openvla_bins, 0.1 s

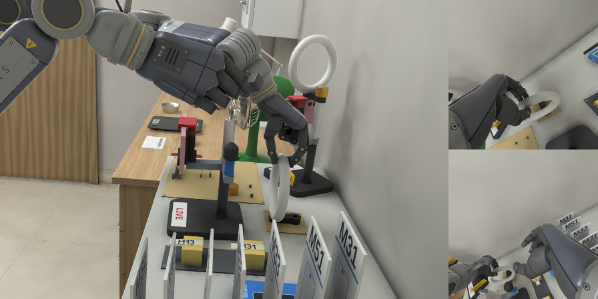R 6 -91 602, 46 26 85, 80 28 -53, 23, tips 15 20 125, 15 73 126, 7 44 74, -10 40 66, -21 39 59. L 121 19 849, -9 93 35, -100 -8 -4, 16, tips 15 -32 124, 23 -63 125, 6 -63 125, -10 -41 61, -21 -40 56. Camera 453, 9 -93 -35

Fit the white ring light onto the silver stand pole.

128 128 128 128 128 128 62 128 128 128 128 128 128 128 128 128 128 128 128 128 128 128 128 128 128 128 128 128 4 128 128 128 128 128 128 128 128 128 128 128 127 128 128 127
